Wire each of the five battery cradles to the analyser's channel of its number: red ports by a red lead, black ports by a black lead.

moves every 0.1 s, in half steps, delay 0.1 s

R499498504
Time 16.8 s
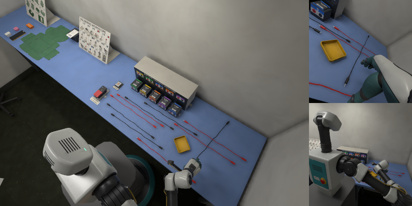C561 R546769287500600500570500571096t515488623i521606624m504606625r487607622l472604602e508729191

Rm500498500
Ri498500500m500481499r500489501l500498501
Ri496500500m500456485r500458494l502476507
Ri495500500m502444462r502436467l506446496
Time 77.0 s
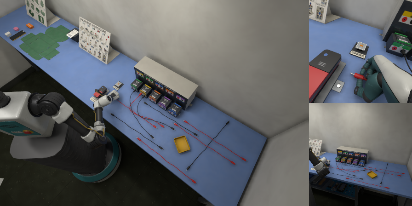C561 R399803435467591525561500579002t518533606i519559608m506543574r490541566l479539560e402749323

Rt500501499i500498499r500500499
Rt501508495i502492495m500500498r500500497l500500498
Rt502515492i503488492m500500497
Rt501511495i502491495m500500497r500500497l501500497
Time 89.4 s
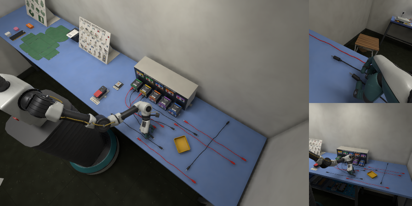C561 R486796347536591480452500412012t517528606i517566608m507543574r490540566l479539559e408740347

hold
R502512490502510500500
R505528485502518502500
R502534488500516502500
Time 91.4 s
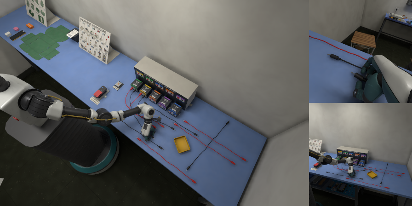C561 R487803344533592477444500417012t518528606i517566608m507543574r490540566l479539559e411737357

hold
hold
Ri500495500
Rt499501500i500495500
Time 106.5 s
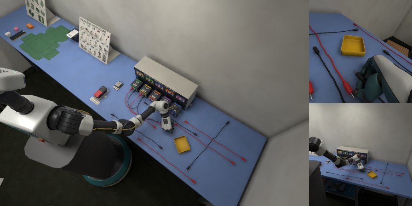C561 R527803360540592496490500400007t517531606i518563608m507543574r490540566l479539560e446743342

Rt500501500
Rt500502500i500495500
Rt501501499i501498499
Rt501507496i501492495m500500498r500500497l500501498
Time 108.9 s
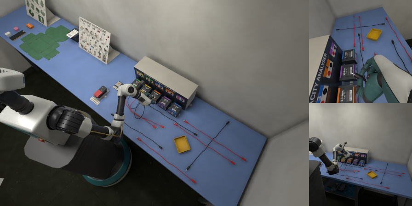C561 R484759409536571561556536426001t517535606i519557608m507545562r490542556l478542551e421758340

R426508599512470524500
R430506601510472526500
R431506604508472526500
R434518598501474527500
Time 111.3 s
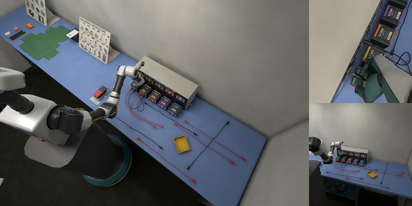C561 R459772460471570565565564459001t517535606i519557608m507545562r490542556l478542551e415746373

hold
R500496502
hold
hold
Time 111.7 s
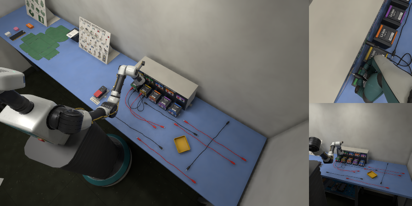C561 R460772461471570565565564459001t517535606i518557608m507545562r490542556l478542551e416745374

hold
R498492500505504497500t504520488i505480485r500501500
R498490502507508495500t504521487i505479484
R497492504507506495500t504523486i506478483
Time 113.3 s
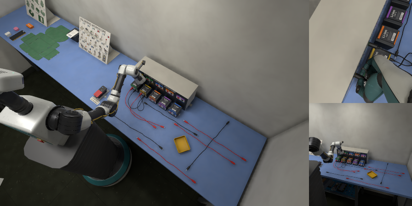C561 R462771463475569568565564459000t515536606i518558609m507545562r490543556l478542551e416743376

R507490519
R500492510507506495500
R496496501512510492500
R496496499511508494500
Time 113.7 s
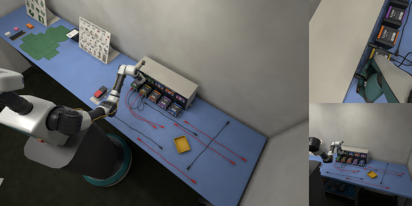C561 R462771464480567571565564458000t514536606i518558609m507545562r490543556l478542551e414745374

hold
hold
Rt504517489i504481487
Rt501506497i501493496
Rt500499500i500501500
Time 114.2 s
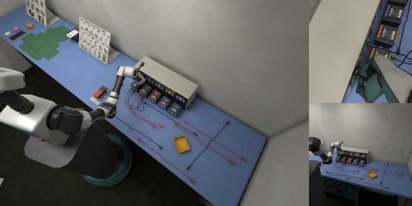C561 R462771464481566573565564459000t515536606i518558609m507545562r490543556l478542551e413746373

Rt500496500i500503500
Rt500494501i499505500
Rt501490502i499509499m500499505r500498503l500499503
Rt502494500i499508498m500498507r500498506
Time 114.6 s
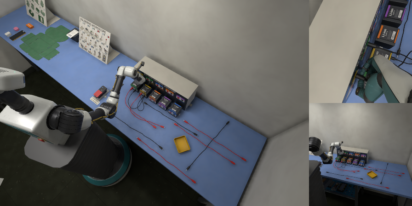C561 R462771464481565573565564459009t515530607i517564609m507545563r490542557l478541551e413746373

Ri500504499m499499508r500499504l501498506
R497496495t502500499i500500499m499500506r500500502l500499503
R496488485498500500500i500498500m500500505r500500502
R501478472496502497500m500500503l500500502
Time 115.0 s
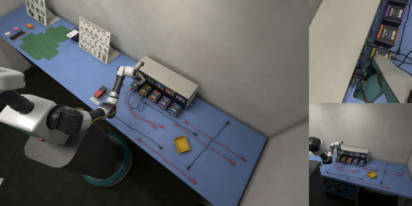C561 R462770463481566573565564459013t517527606i517567608m506544572r490541561l478540556e413747372

R509472461494504497500r500500502
R518470452492506497500m500500501r500500502
R537462439489512492500r500500502l501500502
R553460426488516490500r500500502
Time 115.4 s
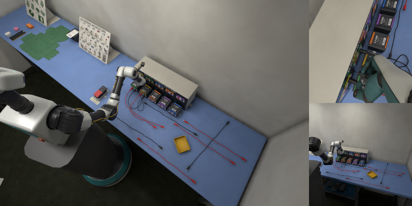C561 R467765454487570570565560453012t517527606i517566608m506543574r490541564l478539558e416748369

R565472418484520489500
R572490415481520491500r500499501
R571508417481522493500r500499501
R574520415479524494500
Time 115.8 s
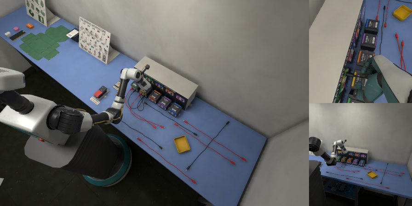C561 R482763436501578562560549437012t517527606i517566608m506543574r490540566l479539559e426748362

R575520420480526497500
R580512423484528497500
R584508423487530496500
R584504425487530496500
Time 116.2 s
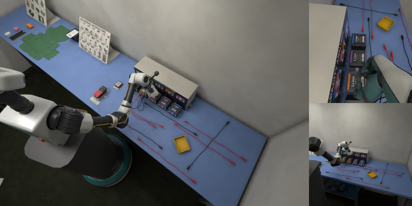C561 R500767420514585551547539421012t517527606i517566608m506543574r490540566l479539559e437746354

R582502423488532498500
R579500422490532498500
R563498432492528499500
R546496447494522499500
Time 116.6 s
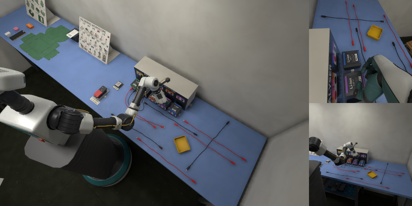C561 R516769404525588540529532410012t517527606i517566608m506543574r490540566l479539559e447740349

R523496472
R506496491498504500500
hold
hold
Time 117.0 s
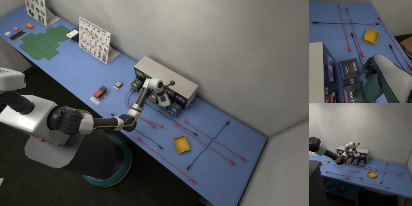C561 R520768401527589537524531408012t517527606i517566608m506543574r490540566l479539559e449739348

R496496499
B501504500
B505514500
B510528500
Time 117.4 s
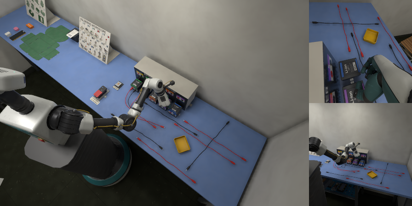C561 R519769401527589537524531408012t517527606i517566608m506543574r490540566l479539559e447739349

B515542500
B518552500
B520556501
B520555501
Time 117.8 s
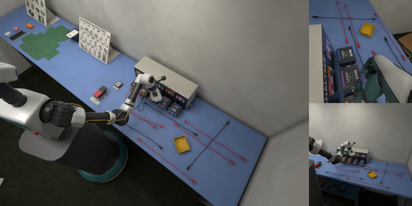C561 R503768413527589537525531408012t517527606i517566608m506543574r490540566l479539559e435739358

B518548500
B513538500
B508523500
hold
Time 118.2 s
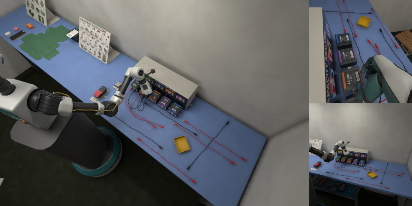C561 R486768427527589537525530408012t517527606i517566608m506543574r490540566l479539559e416739373

hold
hold
hold
hold
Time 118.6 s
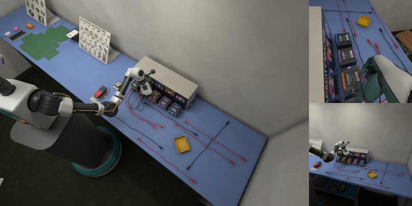C561 R488769425527589537524531408012t517527606i517566608m506543574r490540566l479539559e417739372

hold
hold
hold
hold
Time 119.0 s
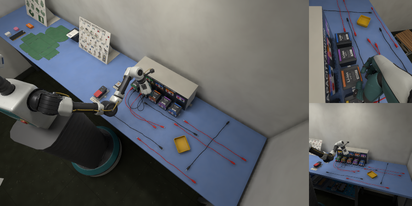C561 R487768426527589537525531408012t517527606i517566608m506543574r490540566l479539559e416739373

hold
R506506475496504499500
R515514450490510496500
R526524421485514495500
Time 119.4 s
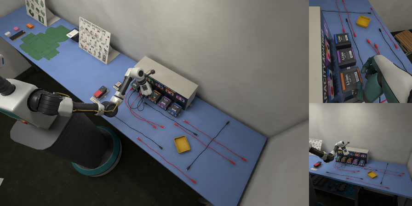C561 R489770421529590533522528406012t517527606i517566608m506543574r490540566l479539559e417739370

R531528404481518495500
R533532390479522494500
R532530388478522496500
R531528390478522496500
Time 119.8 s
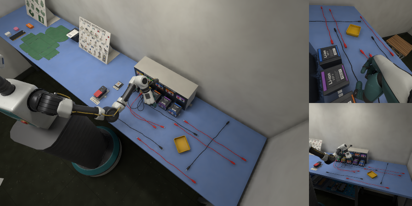C561 R495777402535592518511515402012t517527606i517566608m506543574r490540566l479539559e419739363

R529530391480522497500
R529534389481520495500
R529536391485518495500
R520542406489516496500
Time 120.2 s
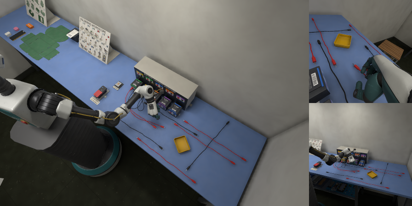C561 R503785376539592499495501400012t517527606i517566608m506543574r490540566l479539559e423737352

R513544427492512497500
R503544458498506498500
R499536484502502498500
R496520497
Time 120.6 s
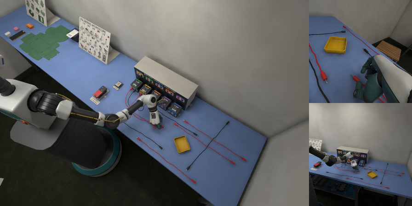C561 R506794366540591495489499401012t517527606i517566608m506543574r490540566l479539559e422738350

hold
R498496502
hold
hold
hold
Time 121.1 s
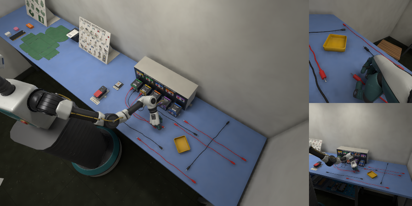C561 R506796366540591495489499401012t517527606i517566608m506543574r490540566l479539559e422738351

hold
R498494502
hold
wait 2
R501514492502514498500t500497500i500503500
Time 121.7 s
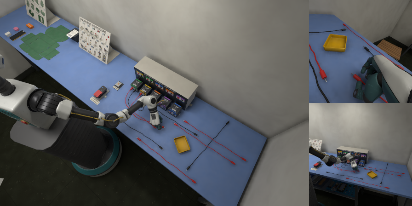C561 R506795366540591495489499401012t517527606i517566608m506543574r490540566l479539559e422738351

R504530487502524498500
R502536490502522500500
R499530496
R496516499500504500500
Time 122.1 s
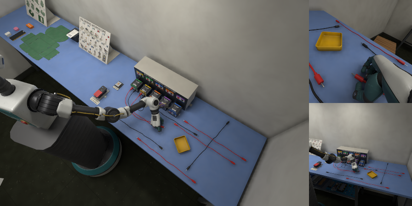C561 R507802364539591491477500403017t517525606i517569608m506544574r490540566l479539559e422736364

hold
hold
R494500499l500499501
hold
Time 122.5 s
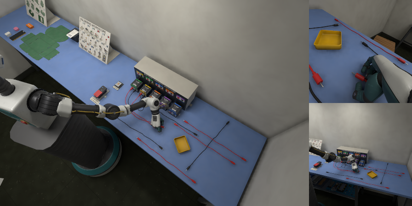C561 R507803364539592490476500403017t517525606i517569608m506544574r490540566l479539559e422735366

hold
Rt500505500i500495500
hold
Ri500495500
Ri501495500
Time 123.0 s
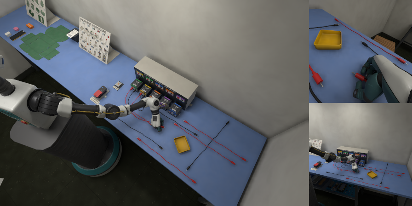C561 R507803364539592490476500403011t517529606i517565608m506544574r490540566l479538560e422735366

Rt500501500i501495500
Rt500497500i501495500
Ri501495500
Ri500495500
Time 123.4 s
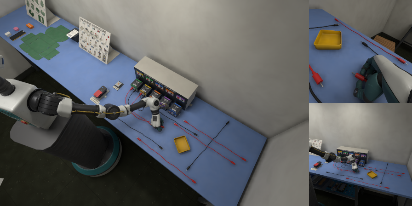C561 R507803364539592490476500403008t517529606i519560608m506544574r490540566l479538560e422735366

Ri500495500
Ri500495500
Ri501495500
Rt500505499i501496498m500500499r500500499l500501499
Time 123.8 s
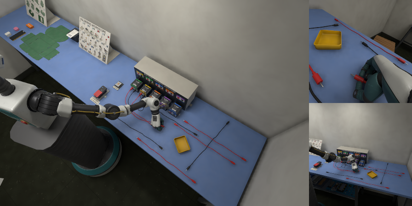C561 R507803364539592490476500403007t517527606i519554608m506543574r490540566l479538560e422735366

Rt501511497i502492494m500500497r500500497l500500498
Rt502517493i503488490l500500497
R494492499498498498500t502515493i503485489m500500497r500500497l501500497
R494476501493492495500t502515492i502482487m500500497r500500497
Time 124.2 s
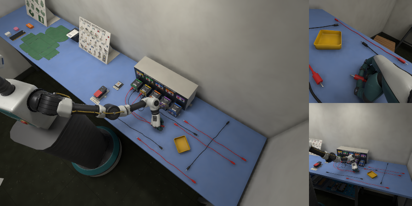C561 R507803364539592490477500403001t518533606i519554608m506544571r490540563l479539557e422736365

R497452508489488492500i504482488m500500497r500500497l501501497
R501430520490484490500t501510494i503486491m500500497r500500497
R498412536488480488500t500505497i502490494m500500497r500500497l500500498
R491402553489474484500t500506496i502487492m500500497r500501497l500500498
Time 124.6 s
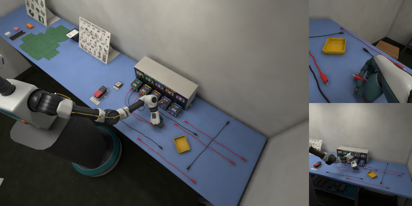C561 R507790368546588488487493401001t518533607i519554609m507544567r491540560l479540554e421738356

R475404565487468481500t500508495i503486491m500500497l500500498
R459410574487464481500t501510494i503484489m500500497l500501498
R442424579489462482500t501512492i503483487m500501498r499501499
R431432579493462483500t501513491i504482486m500501498r499501499l500501499
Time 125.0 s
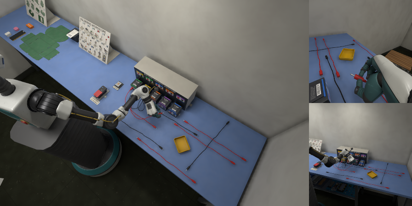C561 R502774381557582493507486401001t518533607i519554609m507544564r491541558l479540552e419740351

R423442580497462483500t501514491i504481486m500501499l500501499
R421448580498464486500r500501499
R419458581500468488500
R416466585499470492500
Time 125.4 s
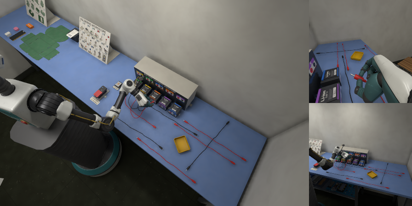C561 R485762399567574509532482407001t518533607i519554609m507545563r490542556l478541551e409749351

R417478589500472498500
R423490594498476502500
R426502597495478505500
R430510599492480509500
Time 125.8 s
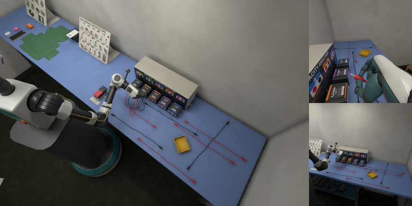C561 R469759419564575519549480415001t518533607i519554609m507545563r490542556l478541551e393756364

R435510602490480510500t501512492i504483488r500501499l500501500
R441508607488480510500t501510493i503485489
R444508610488478510500t500508494i503486490
R449512609486476512500t500504496i502489492
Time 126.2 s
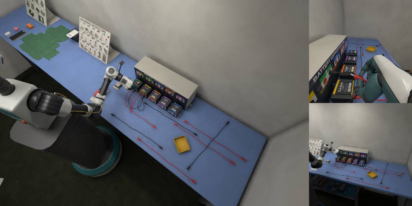C561 R456762441555581521562478424001t518533607i519554609m507545563r490543556l478542551e380755382

R459524596486478512500t500506495i503487491
R472538576484480511500t500508494i502486490
R488540555484484507500t501510494i502484489
R506528538487490504500t501511493i503483488
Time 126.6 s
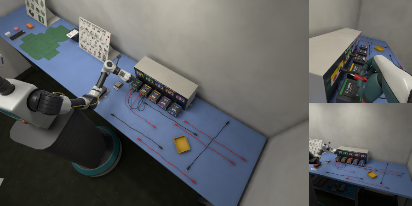C561 R450769458546587518573474437001t518533607i519554609m507545563r490543556l478542551e375750394

R512512522t501513491i504482486
R507502509498498500500t500509494i503485489
R500498500t500504497i502489493m500500499
hold
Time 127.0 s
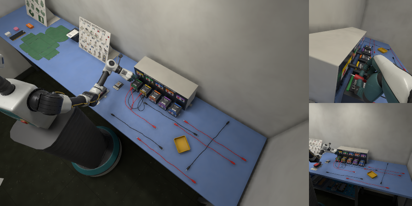C561 R452772461546588516574472439001t518533607i519554609m507545563r490543556l478542551e377748397

Rt500504496
hold
hold
hold
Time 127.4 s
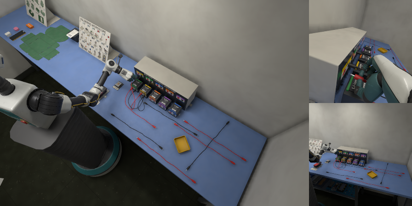C561 R452772461546588516574473439001t518533607i519554609m507545562r490543556l478542551e377748397

R498496498
hold
hold
hold
